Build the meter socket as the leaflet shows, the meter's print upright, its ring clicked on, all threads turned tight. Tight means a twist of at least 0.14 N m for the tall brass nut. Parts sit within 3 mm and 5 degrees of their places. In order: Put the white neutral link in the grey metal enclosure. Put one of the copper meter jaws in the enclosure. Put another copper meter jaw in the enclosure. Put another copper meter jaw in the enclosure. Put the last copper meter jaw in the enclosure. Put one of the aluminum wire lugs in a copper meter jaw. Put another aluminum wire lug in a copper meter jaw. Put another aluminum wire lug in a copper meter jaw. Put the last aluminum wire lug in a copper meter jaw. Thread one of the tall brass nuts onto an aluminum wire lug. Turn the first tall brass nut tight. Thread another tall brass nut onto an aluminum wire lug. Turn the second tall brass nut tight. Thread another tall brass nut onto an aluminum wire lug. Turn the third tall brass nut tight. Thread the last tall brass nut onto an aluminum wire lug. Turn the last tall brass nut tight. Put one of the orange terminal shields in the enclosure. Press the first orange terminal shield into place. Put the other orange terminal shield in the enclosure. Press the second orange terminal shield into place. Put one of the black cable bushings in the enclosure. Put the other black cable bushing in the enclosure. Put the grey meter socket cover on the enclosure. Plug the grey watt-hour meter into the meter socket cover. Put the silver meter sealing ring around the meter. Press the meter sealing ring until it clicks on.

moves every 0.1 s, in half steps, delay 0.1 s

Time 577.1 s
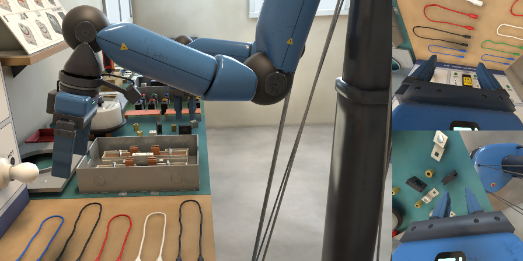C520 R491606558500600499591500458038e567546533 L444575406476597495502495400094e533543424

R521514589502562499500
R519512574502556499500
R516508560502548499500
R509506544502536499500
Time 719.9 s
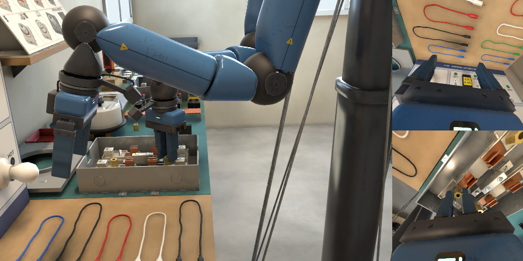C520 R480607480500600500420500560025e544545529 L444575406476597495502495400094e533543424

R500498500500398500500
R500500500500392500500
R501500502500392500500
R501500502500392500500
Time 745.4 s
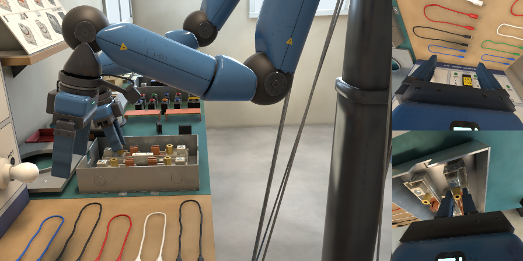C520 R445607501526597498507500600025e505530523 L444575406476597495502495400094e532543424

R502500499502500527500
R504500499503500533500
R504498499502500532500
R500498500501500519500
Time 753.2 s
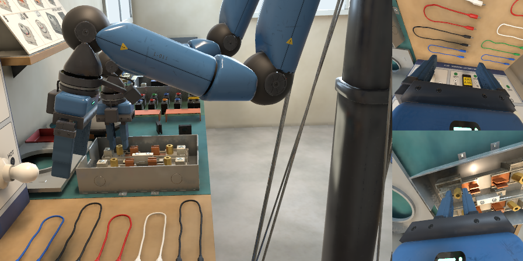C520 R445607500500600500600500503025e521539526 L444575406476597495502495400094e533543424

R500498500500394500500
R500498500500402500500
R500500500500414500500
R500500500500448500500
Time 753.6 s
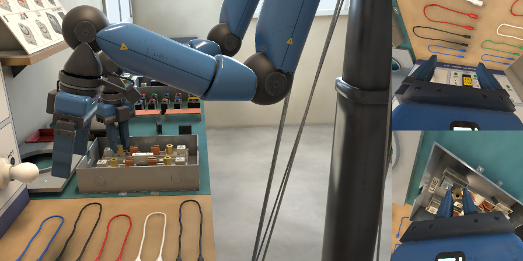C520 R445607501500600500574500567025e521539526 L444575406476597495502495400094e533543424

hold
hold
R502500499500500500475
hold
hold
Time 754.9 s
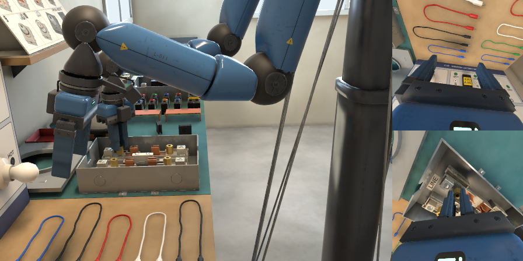C520 R445607500500600500572500570016e521539526 L444575406476597495502495400094e533543424

R500498500500606500500
R500498500500608500500
R501498502500608500500
R501498502500608500500
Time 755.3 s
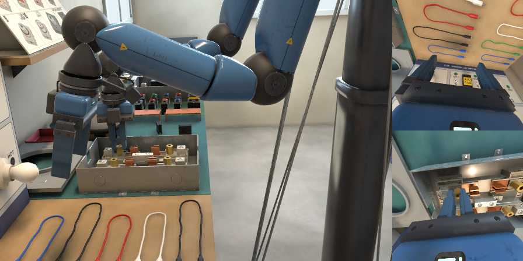C520 R445607500500600500600500496016e521539526 L444575406476597495502495400094e533543424

R501498502500608500500
R500498500500608500500
R500498500500608500500
R500498500500608500500
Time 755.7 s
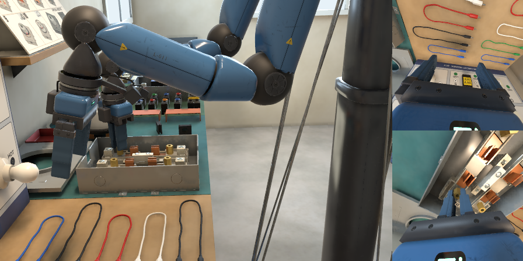C520 R445607500500600500564500424016e521539526 L444575406476597495502495400094e533543424

R500498500500608500500
R500498500500608500500
R500498500500608500500
R500498500500608500500
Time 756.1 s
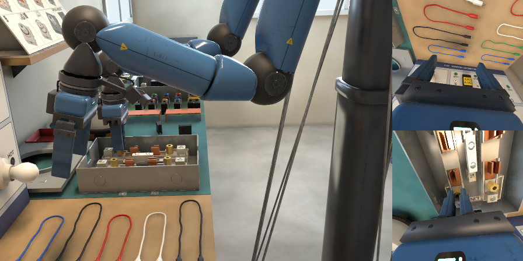C520 R445607501500600500487500401016e521539526 L444575406476597495502495400094e533543424

R500498500500608500500
R500498500500608500500
R500498500500608500500
R500498500500608500500
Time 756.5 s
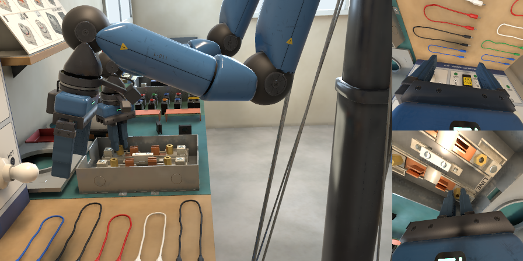C520 R445607501500600500418500442016e521539526 L444575406476597495502495400094e533543424

R500498500500608500500
R500498500500608500500
R500498500500608500500
R500498500500606500500
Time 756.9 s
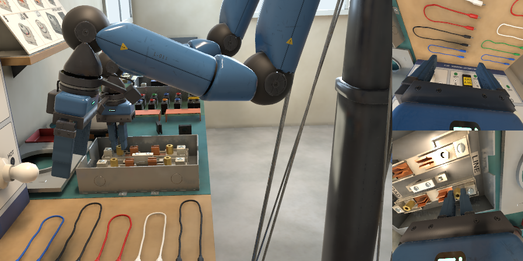C520 R445607501500600500402500521016e521539526 L444575406476597495502495400094e533543424

R500498500500600500500
R500498500500586500500
R500498500500550500500
R500498500500516500500
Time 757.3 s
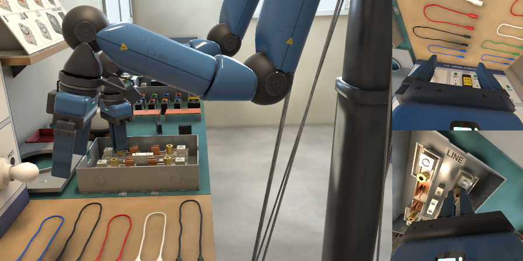C520 R445607501500600500443500582016e521539526 L444575406476597495502495400094e533543424

hold
R500498500500500500500
R500498500500500500510
R500498500500500500509
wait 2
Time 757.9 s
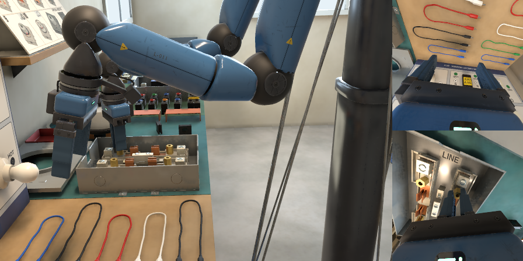C520 R445607501500600500449500586016e521539526 L444575406476597495502495400094e533543424

R500498500500494500500
R500500500500462500500
R502500499500428500500
R503500501500408500500
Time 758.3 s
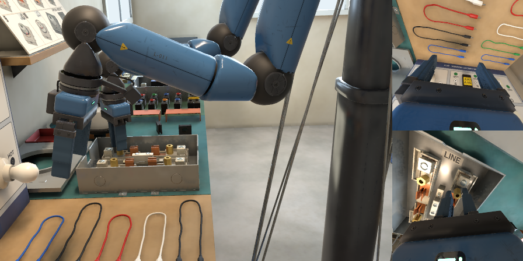C520 R445607500500600500444500583025e520539526 L444575406476597495502495400094e533543424

R501500502500398500500
R500500500500392500500
R500498500500392500500
R500498500500392500500
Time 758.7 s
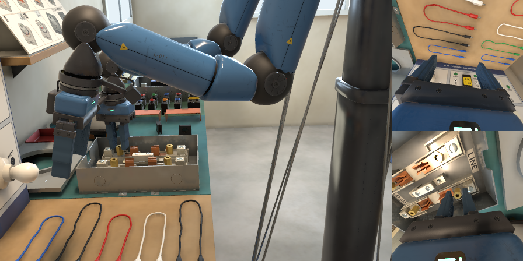C520 R445607501500600500401500515025e521539526 L444575406476597495502495400094e533543424

R500500500500392500500
R502500499500392500500
R502500499500392500500
R500500500500392500500
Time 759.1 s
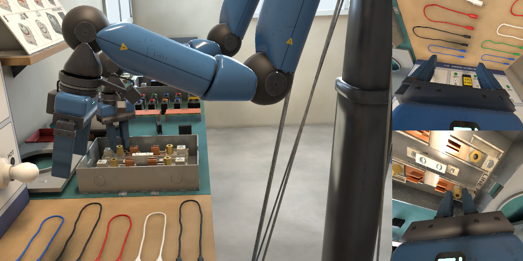C520 R445607501500600500422500437025e521539526 L444575406476597495502495400094e533543424

R500498500500392500500
R500498500500392500500
R500500500502392499500
R500500500502392499500
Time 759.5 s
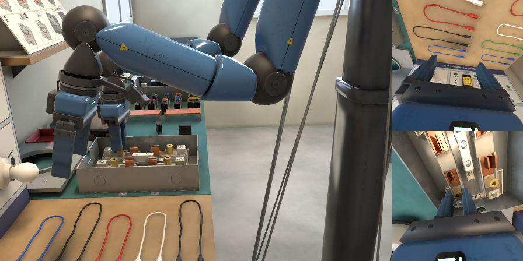C520 R445607500500600500484500401025e521539526 L444575406476597495502495400094e533543424

R500500500500392500500
R501500502500392500500
R501498502500392500500
R500498500500392500500
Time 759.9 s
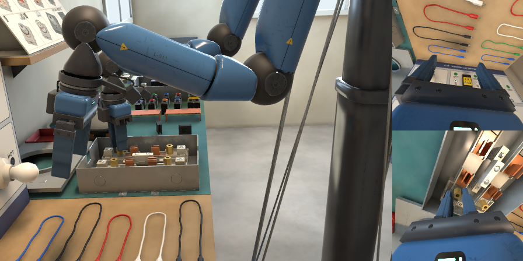C520 R445607501500600500570500428025e521539526 L444575406476597495502495400094e533543424

R502500499500392500500
R502500499500392500500
R500500500500392500500
R500500500500392500500
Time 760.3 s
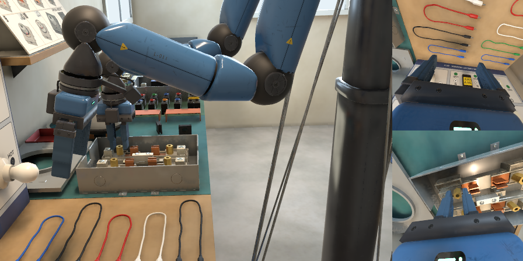C520 R445607501500600500600500503025e521539526 L444575406476597495502495400094e533543424

R500498500500394500500
R500498500500402500500
R500500500500414500500
R500500500500448500500
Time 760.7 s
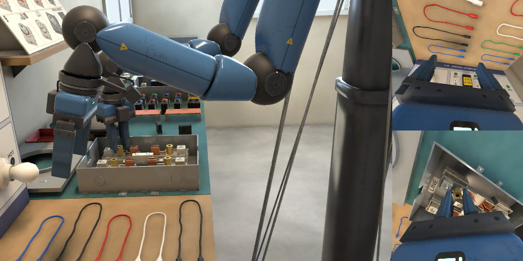C520 R445607501500600500568500574025e521539526 L444575406476597495502495400094e533543424

hold
hold
R500500500500500500475
hold
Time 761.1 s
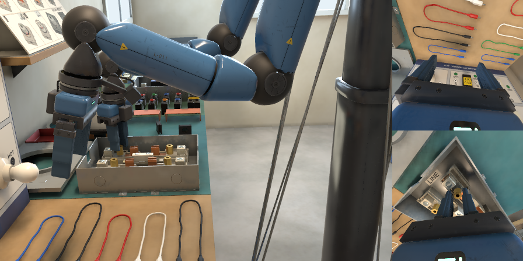C520 R445607501500600500549500587025e521539526 L444575406476597495502495400094e533543424

hold
hold
R502498499500506500500
R502498499500538500500
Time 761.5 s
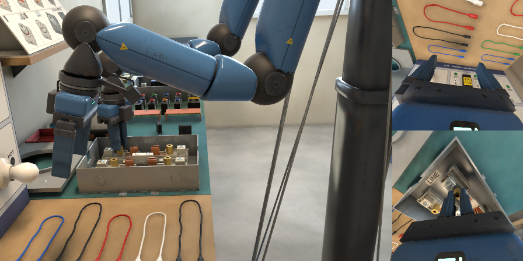C520 R445607501500600500549500587016e520539526 L444575406476597495502495400094e533543424

R502498499500572500500
R502498499500594500500
R500498500500604500500
R500498500500606500500
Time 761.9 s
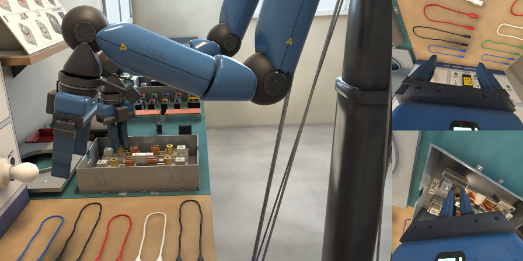C520 R445607501500600500584500555016e521539526 L444575406476597495502495400094e532543424

R500498500500608500500
R500498500500608500500
R500498500500608500500
R500498500500608500500
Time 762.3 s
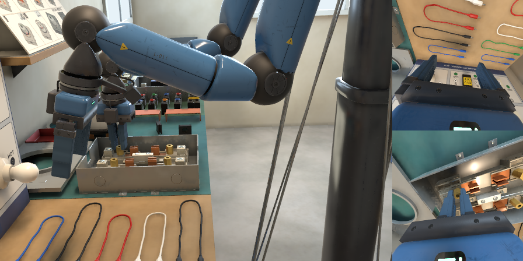C520 R445607501500600500597500476016e521539526 L444575406476597495502495400094e533543424

R500498500500608500500
R500498500500608500500
R500498500500608500500
R500498500500608500500
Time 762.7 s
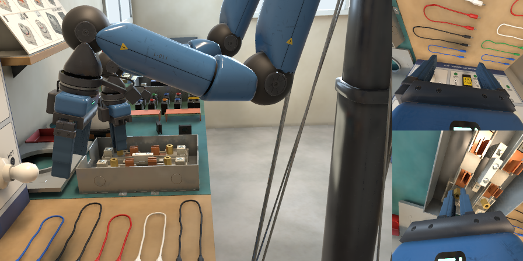C520 R445607501500600500548500412016e521539526 L444575406476597495502495400094e533543424

R500498500500608500500
R500498500500608500500
R500498500500608500500
R500498500500608500500
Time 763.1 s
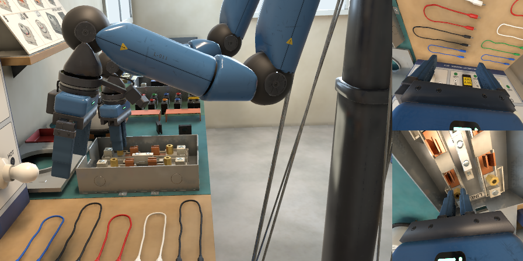C520 R446607500500600500467500405016e521539526 L444575406476597495502495400094e533543424

R500498500500608500500
R500498500500608500500
R501498502500608500500
R501498502500608500500
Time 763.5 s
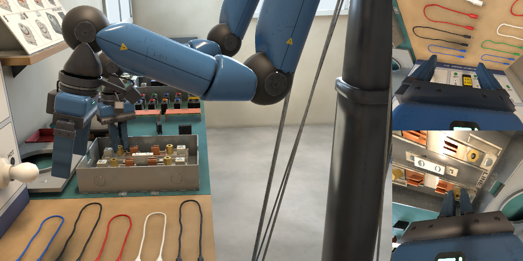C520 R445607500500600500413500451016e521539526 L444575406476597495502495400094e533543424

R501498502500608500500
R501498502500608500500
R501498502500608500500
R501498502500600500500
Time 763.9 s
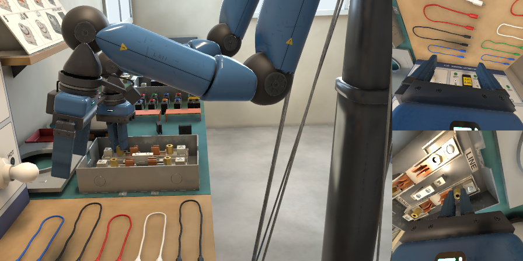C520 R445607500500600500409500541016e521539526 L444575406476597495502495400094e533543424

R501496502500586500500
R501496502500550500500
R501496502500516500500
hold
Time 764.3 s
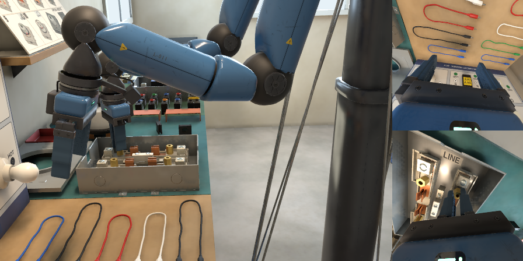C520 R445607500500600500448500585016e521539526 L444575406476597495502495400094e533543424

R501496502500500500500
hold
R501496502500498500510
R501496502500498500509
hold
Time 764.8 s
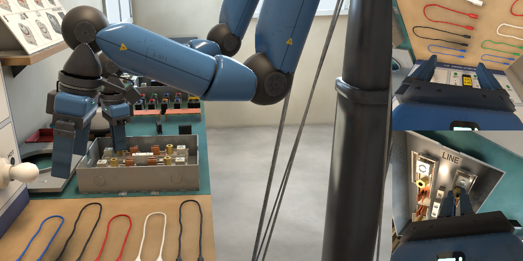C520 R445607500500600500449500586017e521539526 L444575406476597495502495400094e533543424

R502498499
R502500499500494500500
R502500499500462500500
R500500500500428500500
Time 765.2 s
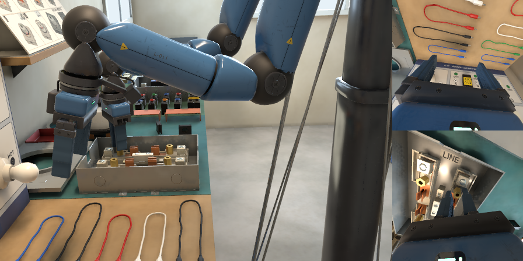C520 R445607501500600500444500583025e521539526 L444575406476597495502495400094e533543424

R500500500500408500500
R500500500500396500500
R500500500500392500500
R500500500500392500500
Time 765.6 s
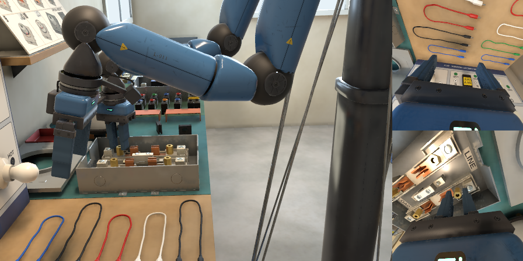C520 R445607501500600500403500525025e521539526 L444575406476597495502495400094e533543424

R500500500500392500500
R502498499500392500500
R502498499500392500500
R500500500500392500500
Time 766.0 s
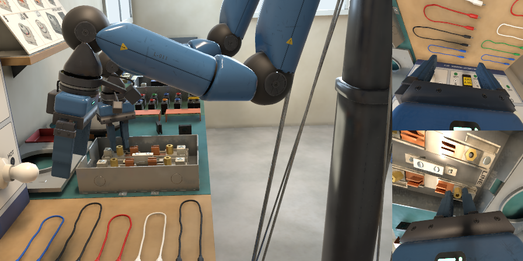C520 R445607500500600500416500445025e521539526 L444575406476597495502495400094e533543424

R500500500500392500500
R500498500500392500500
R501500502500392500500
R501500502500392500500
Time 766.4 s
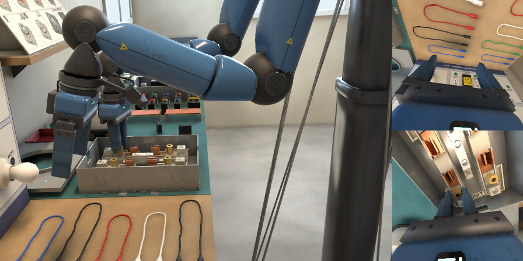C520 R445607500500600500484500401025e521539526 L444575406476597495502495400094e533543424

R500500500500392500500
R500498500500392500500
R500498500502392499500
R500500500500392500500
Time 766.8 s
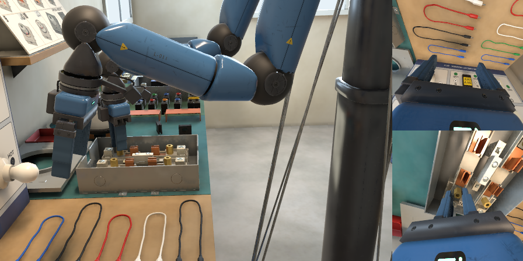C520 R445607501500600500554500416025e521539526 L444575406476597495502495400094e533543424

R502500499500392500500
R502500499500392500500
R500500500500392500500
R500498500500392500500
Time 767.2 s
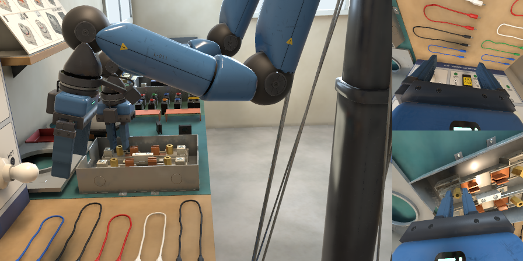C520 R445607500500600500600500493025e521539526 L444575406476597495502495400094e533543424

R500498500500392500500
R500500500500394500500
R500500500500402500500
R500500500500416500500
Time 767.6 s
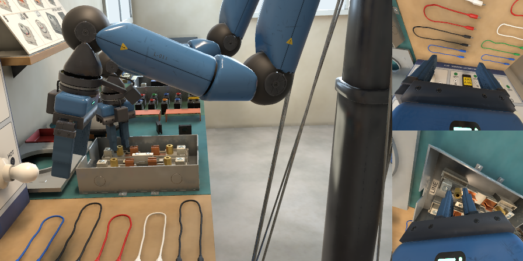C520 R445607501500600500574500568025e520539526 L444575406476597495502495400094e533543424

R500500500500448500500
hold
hold
R500498500500500500475
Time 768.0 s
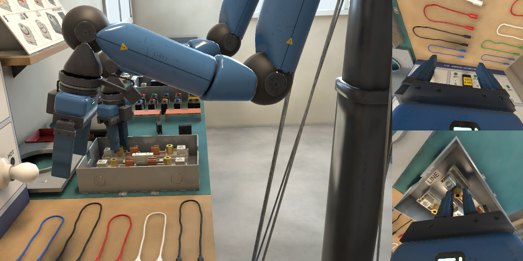C520 R445607500500600500549500587025e520539525 L444575406476597495502495400094e533543424

hold
hold
hold
R502500499
hold
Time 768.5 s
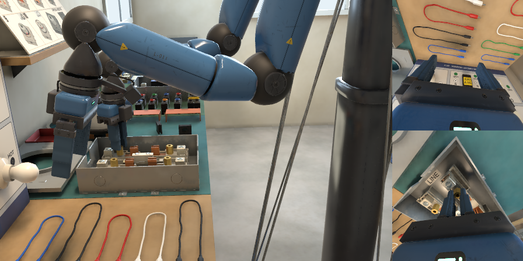C520 R445607501500600500549500587016e520539525 L444575406476597495502495400094e533543424

R502500499500508500500
R502500499500538500500
R502500499500572500500
R502500499500594500500
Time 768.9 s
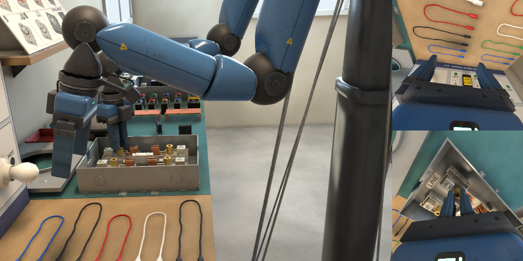C520 R445607501500600500566500576016e520539526 L444575406476597495502495400094e532543424

R500500500500604500500
R500500500501606502500
R500500500501608502500
R500500500500608500500
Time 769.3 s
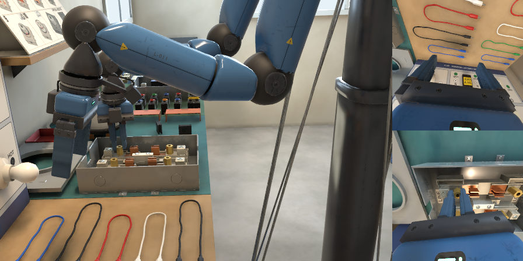C520 R445607501500600500600500506016e520539526 L444575406476597495502495400094e533543424

R500500500500608500500
R500500500500608500500
R500500500500608500500
R500500500500608500500
